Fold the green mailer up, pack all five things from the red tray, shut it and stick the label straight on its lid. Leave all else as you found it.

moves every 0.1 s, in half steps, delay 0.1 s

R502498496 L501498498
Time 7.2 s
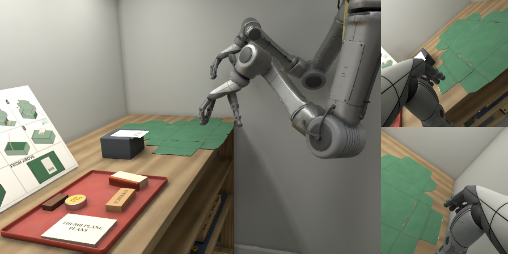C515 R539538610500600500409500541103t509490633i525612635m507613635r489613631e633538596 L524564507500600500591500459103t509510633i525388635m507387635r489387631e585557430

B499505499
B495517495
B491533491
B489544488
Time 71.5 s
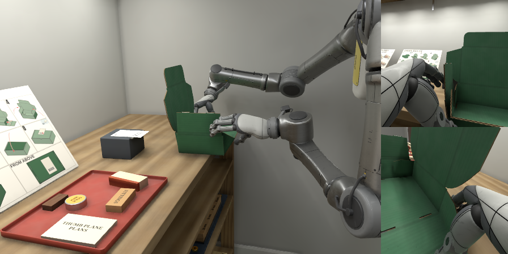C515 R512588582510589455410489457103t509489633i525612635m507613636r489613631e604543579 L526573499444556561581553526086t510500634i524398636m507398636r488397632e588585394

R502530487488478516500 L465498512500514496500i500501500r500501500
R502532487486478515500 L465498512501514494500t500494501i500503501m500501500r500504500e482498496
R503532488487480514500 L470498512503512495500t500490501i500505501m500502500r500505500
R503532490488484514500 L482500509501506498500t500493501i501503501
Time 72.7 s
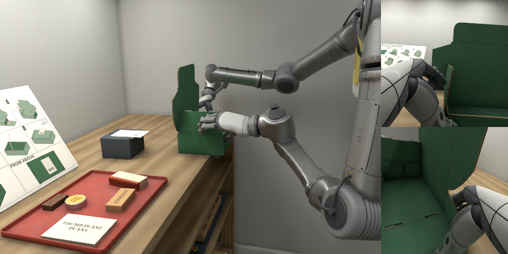C515 R513587581516588456416489446103t509490633i524616633m507613636r489613631e599539578 L518571504461558572586550507080t511497634i524402636m507400636r488405632e577583389

Ri504494502 L494504522493532501500e428474469
Rt504524505 L495504524490532497500t500499500e418468476
Ri504493503 L497506525487532496500e412462479
L497506523483534498500
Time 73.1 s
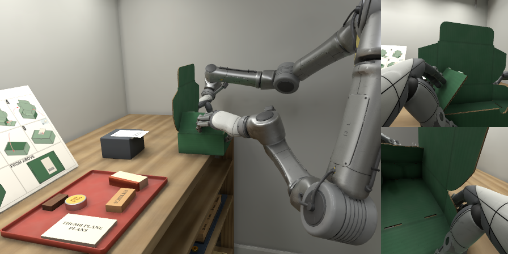C515 R513587581516588455416488447103t509489633i525615634m507613636r489613631e599539578 L518572508477560577585551485084t510500634i524400635m507400636r488405632e563578383

L497506519480534499500
Ri504492503 L497508519479534498500
L500508518477536497500
Rt503524505 L500510513476536499500
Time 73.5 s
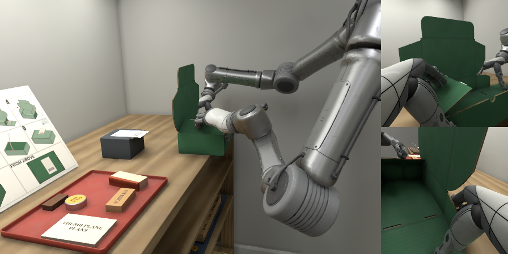C515 R513587581515588455416487447103t509489632i525614634m507613636r489613631e598539578 L519572511494569572578548460084t510501634i525401636m507400636r488402631e544567379

Rt503523505i503492503 L496510505474534498500t500498500r500504500
L492508498471532499500
Rt503522504i503491503 L491508496470530501500e403390506
Rt503522504 L487508496470526503500e412390517
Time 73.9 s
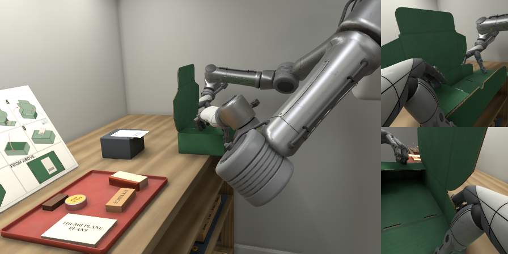C515 R513587581516588455416488446103t509489633i525614634m507613636r489613631e598539578 L519574511510581558565539435084t510501634i525401636m507400636r489403631e523550378

Rt503522504i503491503 L476510504466518506500
Rt503522504 L468512511462510508500
Ri502491503 L463516515461504512500i500498500m500498500r499494500
L461518516462502515500t500501500i500497500
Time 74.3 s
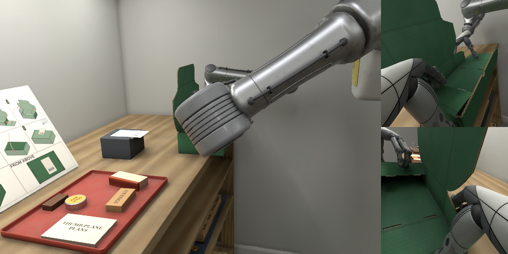C515 R512587581516588455416488446103t509488633i525613635m507613636r489613631e599539578 L514576511511594533553523418082t510499634i525401636m507400636r490403631e505526389

Rt503523504i502490503 L465518512464508514500t500501500r498494501
L474518507467514513500
L479516503471514510500r497500501e476440548
L483514503476510508500r497502501e482450540
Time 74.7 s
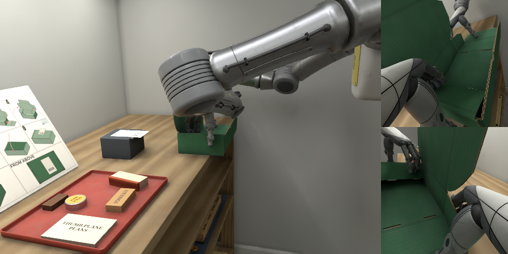C515 R512587581516588455416488446103t509488632i525613635m507613636r489613631e599539578 L508580512503599512546509412085t510500634i525398636m507399636r490394631e499516398

Rt503524505 Lr498503501e492476525
L498504504496502500500r498504501
Rt504524505 L499502502498500499500r499504500
Lr499505500
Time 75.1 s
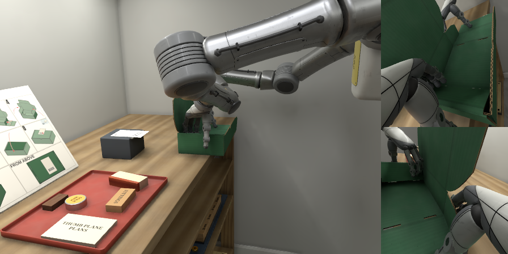C515 R512587581516588455416488446103t509489633i525613635m507613636r489613631e599539578 L506581511499600502541502409085t510500634i525398636m507399636r488395631e497510403

Ri502490503 L499502502
L498502499496506498500t500497500i500501500m500502500r500501500
L496502494489530499500t501494501i500504500m500505500
L495502488483552498500t501495501r500500501
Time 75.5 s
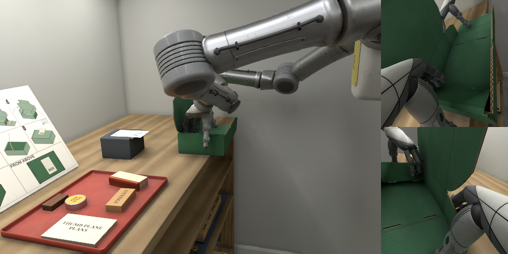C515 R512587581516588455417488446103t509489633i525613635m507613636r489613631e599539578 L506581511499600500539501408084t510500634i525398636m507399636r488395631e497509404

L494500486479560497500t501496500i500504500m499500500r500501501
Rt504525505i502489503 L495498484479562497500i500504500
L492496485479562497500t500498500r500499500
L493496488482554496500t501497500i500499500m501500500
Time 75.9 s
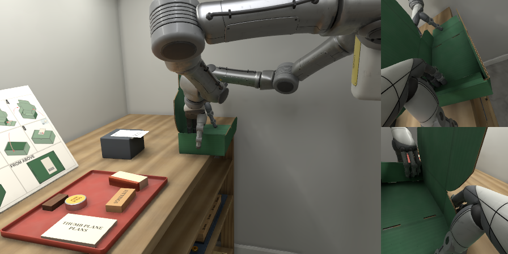C515 R512587581516588455417488446103t509489633i525613635m507613636r489613631e599539578 L504581507497599488499487401076t511494634i525403636m506398636r488396632e494490410

L497498496490530497500t501496500e507444546
L501504503498510499500
L501506503501502498500t501497500i500501500
Rt503524505 L501506503503500499500t501497500
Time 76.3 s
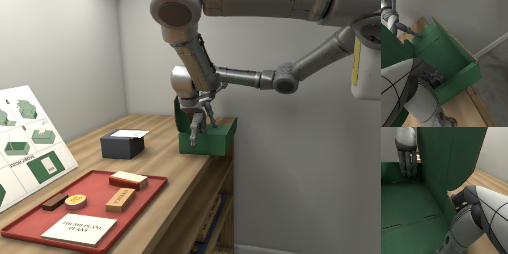C515 R512587581516588456417488446103t509489633i525613635m507613636r489613631e599539578 L503581505494598482474481405074t512490634i525400635m507398636r488395632e495477419

Ri501489503 L500506504503500499500t501497500
L500508504t501497500i500501500
Rt503523505 L500508504501500498500t500497500
L500508504503500499500
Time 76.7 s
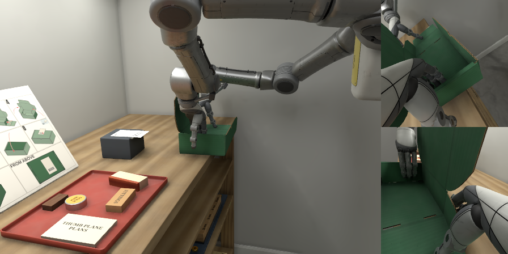C515 R512587581516588455417487446103t509489633i525613635m507613636r489613631e599539578 L504582506495599484473483405071t512487634i525400635m507398636r488395632e495478418

Rt503522504 L500508504503500499500t500498500
L501508503503500499500t500498500
Rt503522504i501489503 L500506504503500499500
Ri501489503 L500506504t500498500
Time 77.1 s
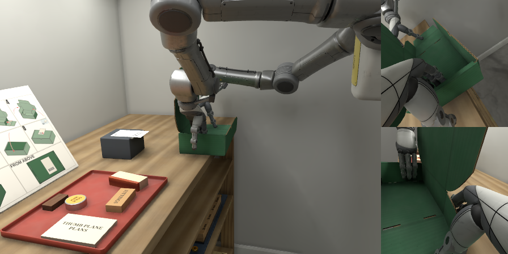C515 R512587581516588456417488446103t509488633i525612635m507613636r489613631e599539578 L504583506496599486473486405069t513484634i525399635m507398635r488394632e495480418

R510532494 L502508505503500499500
L502508505
L500506504503500499500t500499500
L500506504503500499500t500499500
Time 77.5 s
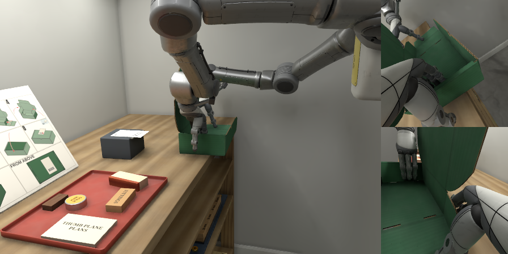C515 R512587581516588456417488445103t509488632i525613635m507613636r489613631e599539578 L504584507497599488473488404067t513483634i525399635m507398635r488394632e495482417

Rt503523505 L500506504503500499500t500499500
L500506504t500499500
Rt503524505 L500508504503500499500t500499500
Lt500499500
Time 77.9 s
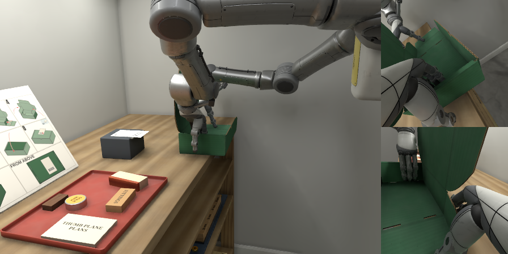C515 R512587581516588456417488446103t509489633i525613635m507613636r489613631e599539578 L504585507498600491473491404066t513482634i525400635m507398636r488394632e494484416

L501504503503500499500i500504501m500501500
Rt503523505 L503502504504500500500t500496499i500506501m499502500
Ri501488503 L501502503504500500500t500496500
L501502503504500500500t500497499i500505500m500502500
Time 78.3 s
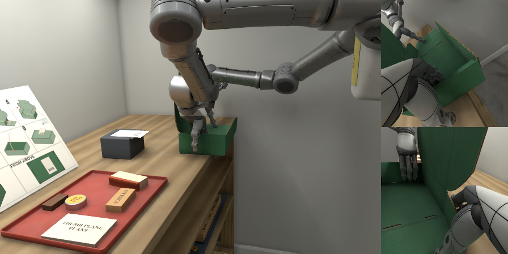C515 R512587581516588455417488446103t509489633i525613635m507613636r489613631e599539578 L504586508498600494473493404063t514480634i525401636m507399635r488394632e494485415

Rt503522504 L499502502504500497500t500498500i500505500m500502500
L499500502504500497500t500498500i500505500m500502500
L498500504504500500500t499498500m500502500
L501502503504500500500t500498500i500505500m500502500
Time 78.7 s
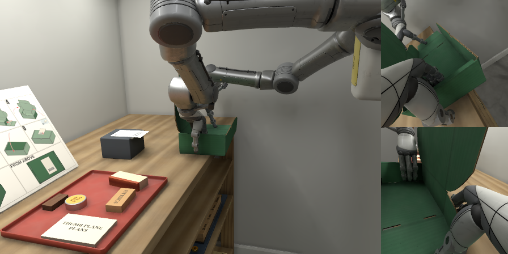C515 R512587581516588456417488446103t509488632i525612635m507613636r489613631e599539578 L504586508499600497473497404057t514477634i525404636m506402636r488394632e494486413

Ri501489503 L501502503504500497500t500498500m500502500
L501500503504500497500t500498500i500505500m500502500
Rt503523505i501489503 L500500504504500500500t500498500i500505500m500502500
Rt503523505i501489503 L501502503504500500500t500498500i500505500m500502500
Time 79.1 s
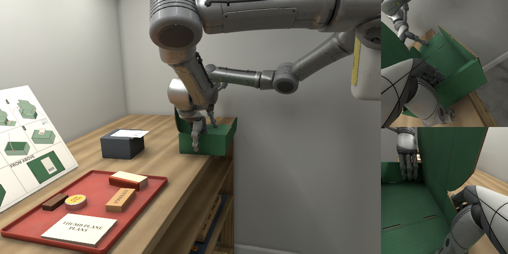C515 R512587581516588456417488445103t509488632i525612635m507613636r489613631e599539578 L504586508500600500473500404053t515474634i525406635m506404636r488394632e494487412

Rt503523505 Lt500498500m500502500
Lt500498500i500505500m500502500
Lt500498500
Lt500498500i500505500m500502500
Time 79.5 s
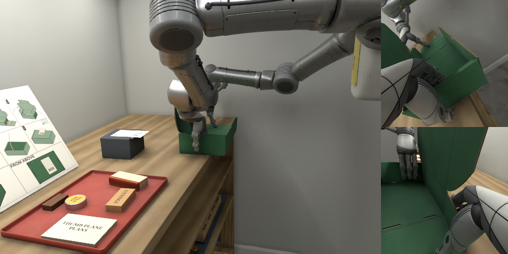C515 R512587581516588455417487446103t509489633i525612635m507613636r489613631e599539578 L504586508500600502473502404048t515472634i525408635m506407636r488394632e494489410

Lt500498499i500505500
L500500500t500498499i500506499m500502499
Lt499498500i499506500
Rt503522505 Lt499499500m500501500
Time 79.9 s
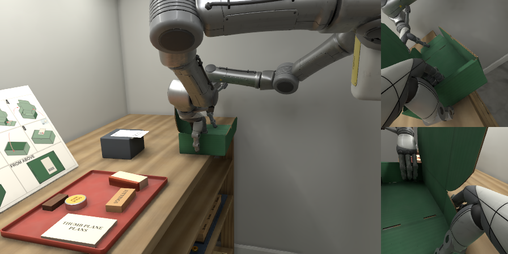C515 R512587581516588455417487446103t509489633i525612635m507613636r489613631e599539578 L504586508500600502473502404044t515470633i525410635m506408635r488394632e494489410

Rt503521504 L499502502t499499500m500501500
Lt499499499
Lt499499500i500505500m500501500
Lt499499500
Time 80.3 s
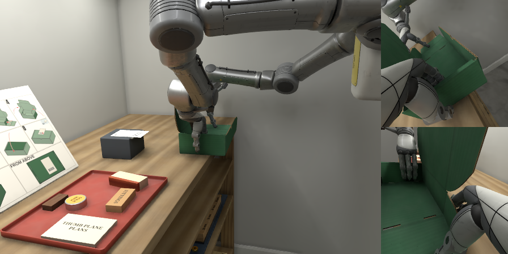C515 R512587581516588456417487445103t509488633i525612635m507613636r489613631e599539578 L504586508500600502473502404041t516468633i525411636m506410635r488394632e494488410

L500502500t499499500m500501500
Ri502489503
Lt499499500m500501500
Rt503523505 L499500502t499499500
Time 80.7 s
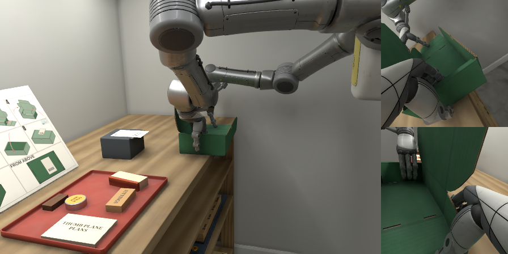C515 R512587581516588456417488445103t509488632i525612635m507613636r489613631e599539578 L504586508500600502473502404039t516468633i525412636m506411635r488394632e494489410

Lt499499500i500505499
Lm500501500
hold
L500502500t499499500m500501500
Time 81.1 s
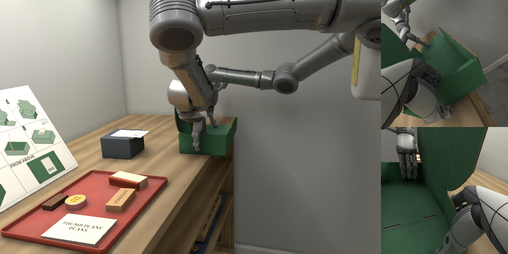C515 R512587581516588456417488446103t509489633i525612635m507613636r489613631e599539578 L504586508500600502473502404038t516467633i525413635m506411635r488394632e494488410

Ri501489503 Lt499499500
Lt499499500i499504500
Lt499498499i499505500m500501500
Lt500497499i499506500m500502500
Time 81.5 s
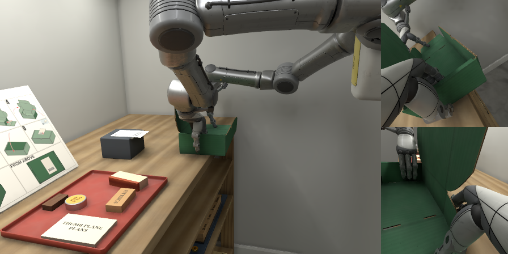C515 R512587581516588455417487446103t509489633i525612635m507613636r489613631e599539578 L504586508500600502473502404036t516466633i525414635m506412635r488394632e494488410

L499500502t500496499i500507500r500501500
Rt503522504 Lt500496499i500507499m500502500
Lt500495499i500507499m500502500
Lt500495499i499508499m500503500r500501500
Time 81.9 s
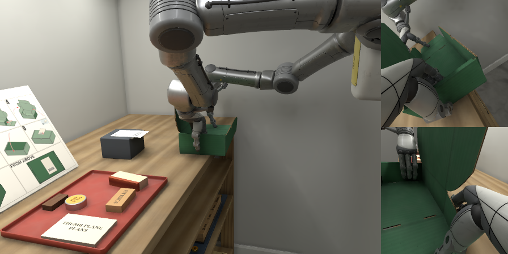C515 R512587581516588455417487446103t509489633i525612635m507613636r489613631e599539578 L504586508500600502473502404030t517462632i525416635m506414635r488395632e494488410

Rt503522504 Lt500494498i499508499
Lt499495498i499508499m500503499r500502500
Lt499494498i499509498m500503499
Lt499494498i499510498r500502500
Rt503523505 Lt499493498r500502500
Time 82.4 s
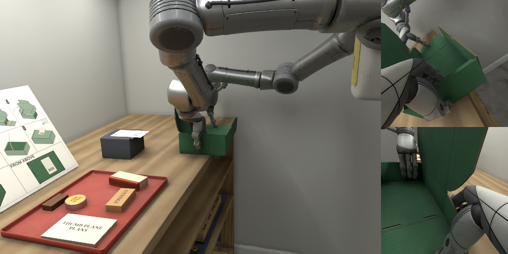C515 R512587581516588456417488445103t509488632i525612635m507613636r489613631e599539578 L504586508500600502473502404022t518457631i524419635m506418634r488397632e494488410

Lt499492497i500511498r500502500
Lt500491497m500503500r500503500
Lt500490496i499513498m500504499
Ri502490503 Lt500489496r500503500
